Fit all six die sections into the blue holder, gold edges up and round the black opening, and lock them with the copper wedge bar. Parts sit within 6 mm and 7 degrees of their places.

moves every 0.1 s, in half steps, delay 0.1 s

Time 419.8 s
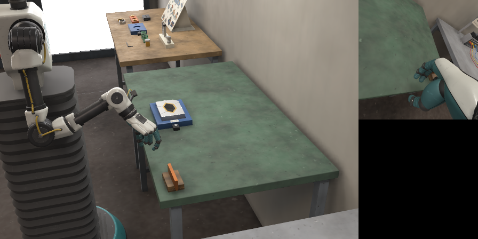C529 R466719583500600500594500465039t515519624i524574625m506574626r490540566l479539560e369697579

R508490489500494500500t500505500i500495500m500495500
R520484474500486500500t500505500m500495500
R533486452500474500500t500505500i500495500m500495500
R546490432500466500500t500504500i500495500m500495500
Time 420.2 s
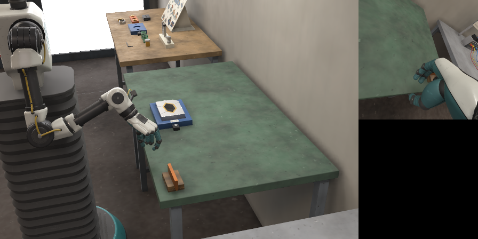C529 R468717580500600500595500470031t515523624i524570625m506570626r490540566l479539560e370695572

R556494415500458500500t500504500i500496500
R561496407500454500500t500505499m500497499l500500499
R561498409500454500500t500501500
R560498413500456498500t500507498i499496499m500496499r500500499l500501499
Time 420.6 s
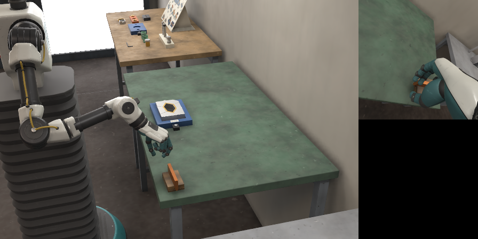C529 R479717563499600500600501499021t516529624i524565625m506565625r490540566l479539560e377677543

R546500432500466498500t499500500i500499500m501500500r500500501l501500500
R531504454500478498500i500501500r500500501
R515506478500488498500m500502501l500500501
R505502495
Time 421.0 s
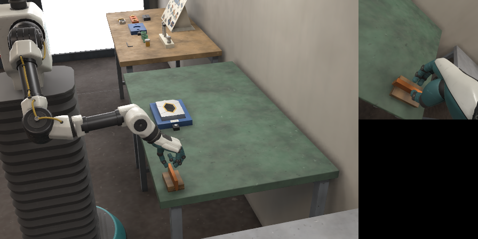C529 R489717548499600500597501524018t515531624i524563625m507563625r490540566l479539559e386667537

R500498500
hold
hold
hold
R500506502
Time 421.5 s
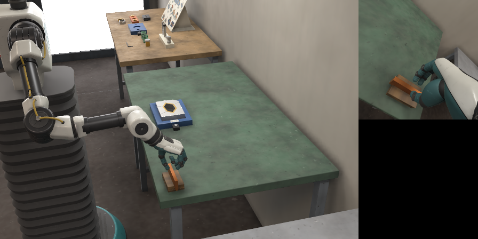C529 R490718547500600500597500526020t515530624i524565625m506564625r490540566l478539560e386667537

R500514502
R500520502
R498522502
R498518502
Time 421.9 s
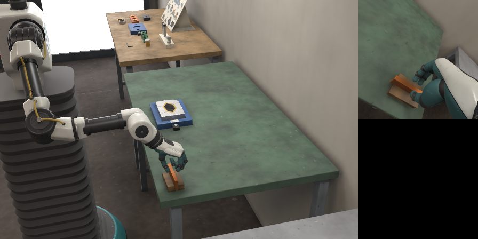C529 R490721547500600500597500526020t515530624i524565625m506564625r490540566l478539560e387669539

R500512502
R500504502
hold
hold
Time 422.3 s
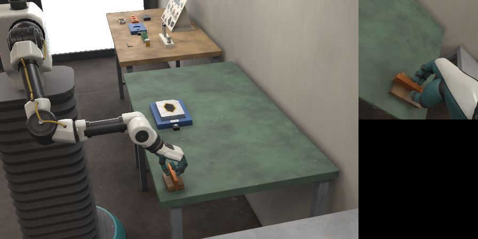C529 R490725547500600500597500526020t515530624i524565625m506564625r490540566l478539560e387671541

hold
hold
hold
R498496502
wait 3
Rt500505500i500496500m500495500
R498496502
Ri500495500m500494500
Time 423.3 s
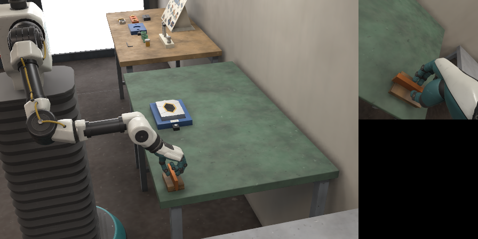C529 R490725547500600500597500526015t515532624i524562625m506562626r490540566l478539560e386671540

Rt500504500i500495500m500494500
Ri500495500m500499499
Rt500499500i500495500m500500499
Rt501504498i499498499m500496498r500500499
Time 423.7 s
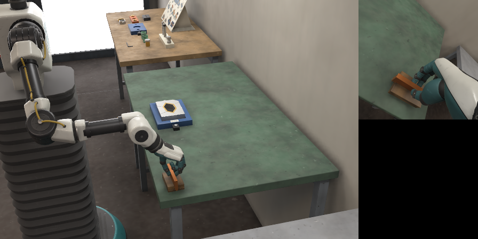C529 R490724547500600500597500526009t515534625i524558626m506558626r490540566l478539560e386670540

Rt501513496i499495498m500492498r500500497l500500498
R500492502t502520493i498492496m499490496l501500497
R498484502t502520493i498491497m499490496r500500497
R500472502i498491496m499489495r500500497l501501497
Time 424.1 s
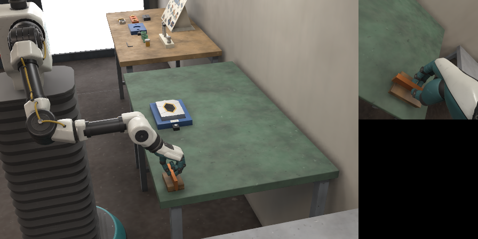C529 R490724547500600500597500526006t515536624i524557625m506557626r490540564l479539558e386670540

R499462504r500500497
R499460504r500500497l500500498
R499458508500498500500r500500497l500500498
R498456528500490500500
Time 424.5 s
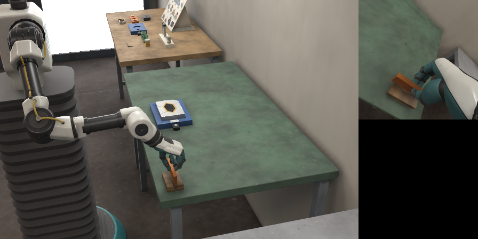C529 R490718547500600500597500526006t515535624i523557625m506557626r490540560l479540555e386667537

R498460556500478500500r500501497l500501498
R500472593500464500500
R500484621500452500500
R500490635502446500500r499501499l500501499
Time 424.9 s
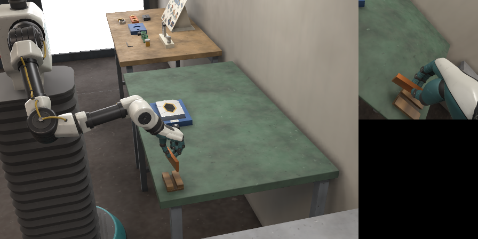C529 R490712561500600500590500544006t515535624i523557625m506556626r490541557l478541552e388668538

R500492637502446500500
R500494635500446500500
R500494635500446500500i499492497r500502499
R500494635500446500500
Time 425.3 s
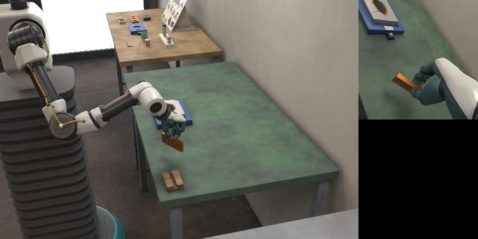C529 R490712590500600500565500576006t515535624i523557625m506556626r490542556l478542552e398681559

R498494635500446500500
R498494635500446500500
R498492633500448500500
R498492637500446500500
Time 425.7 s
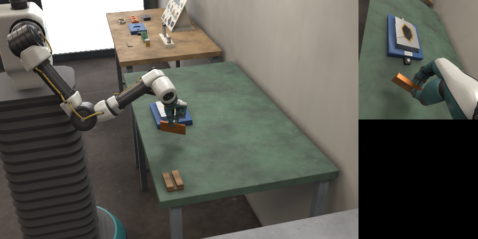C529 R490712618500600500530500595006t515535624i524557625m506556626r490543556l478542551e408686586

R498492635500446500500
R497494627500450500500
R497496615500454500500
R496500588500466500500
